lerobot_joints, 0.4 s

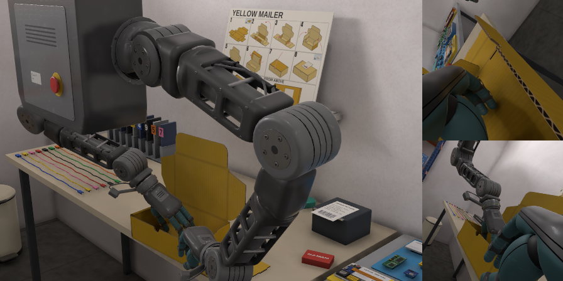R joints 6 78 -90 114 25 40 -3, 127 -175 833, 14 62 -77, 31 71 63, 14, tips 15 32 124, 21 61 125, 4 61 126, -12 62 121. L joints 6 46 -72 120 5 -35 -12, 254 41 779, 37 1 -93, -7 100 -2, 58, tips 15 -10 124, 21 -83 125, 4 -83 125, -12 -84 121. Torso joints 439. Base. Camera -525 -1048 1440, 62 73 -29, 76 -65 -1
{"right_j1.pos": 5.8, "right_j2.pos": 78.2, "right_j3.pos": -89.7, "right_j4.pos": 114.4, "right_j5.pos": 24.5, "right_j6.pos": 40.3, "right_j7.pos": -3.0, "right_grip.pos": 14, "right_thumb_x.pos": 14.6, "right_thumb_y.pos": 32.4, "right_thumb_z.pos": 124.1, "right_index_x.pos": 21.1, "right_index_y.pos": 61.0, "right_index_z.pos": 125.4, "right_middle_x.pos": 4.0, "right_middle_y.pos": 61.3, "right_middle_z.pos": 125.6, "right_ring_x.pos": -12.3, "right_ring_y.pos": 61.6, "right_ring_z.pos": 121.4, "left_j1.pos": 6.5, "left_j2.pos": 46.1, "left_j3.pos": -72.2, "left_j4.pos": 119.6, "left_j5.pos": 4.8, "left_j6.pos": -35.4, "left_j7.pos": -11.6, "left_grip.pos": 60, "left_thumb_x.pos": 15.1, "left_thumb_y.pos": -10.1, "left_thumb_z.pos": 124.3, "left_index_x.pos": 21.1, "left_index_y.pos": -82.9, "left_index_z.pos": 124.9, "left_middle_x.pos": 4.2, "left_middle_y.pos": -82.9, "left_middle_z.pos": 125.3, "left_ring_x.pos": -12.3, "left_ring_y.pos": -84.2, "left_ring_z.pos": 121.4, "t1.pos": 438.9, "forward.pos": 0.0, "left.pos": 0.0, "turn_left.pos": 0.0}

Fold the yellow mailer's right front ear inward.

{"right_j1.pos": 15.6, "right_j2.pos": 73.1, "right_j3.pos": -92.9, "right_j4.pos": 108.2, "right_j5.pos": 19.5, "right_j6.pos": 36.6, "right_j7.pos": 9.6, "right_grip.pos": 15, "right_thumb_x.pos": 14.6, "right_thumb_y.pos": 32.3, "right_thumb_z.pos": 124.1, "right_index_x.pos": 21.1, "right_index_y.pos": 61.2, "right_index_z.pos": 125.5, "right_middle_x.pos": 4.1, "right_middle_y.pos": 61.7, "right_middle_z.pos": 124.8, "right_ring_x.pos": -12.3, "right_ring_y.pos": 61.5, "right_ring_z.pos": 121.4, "left_j1.pos": 6.3, "left_j2.pos": 44.7, "left_j3.pos": -72.3, "left_j4.pos": 118.0, "left_j5.pos": 3.9, "left_j6.pos": -36.8, "left_j7.pos": -11.6, "left_grip.pos": 67, "left_thumb_x.pos": 15.0, "left_thumb_y.pos": -10.5, "left_thumb_z.pos": 124.5, "left_index_x.pos": 24.0, "left_index_y.pos": -96.7, "left_index_z.pos": 125.3, "left_middle_x.pos": 4.2, "left_middle_y.pos": -83.1, "left_middle_z.pos": 125.3, "left_ring_x.pos": -12.4, "left_ring_y.pos": -84.5, "left_ring_z.pos": 121.4, "t1.pos": 438.4, "forward.pos": 0.0, "left.pos": -0.1, "turn_left.pos": 0.0}
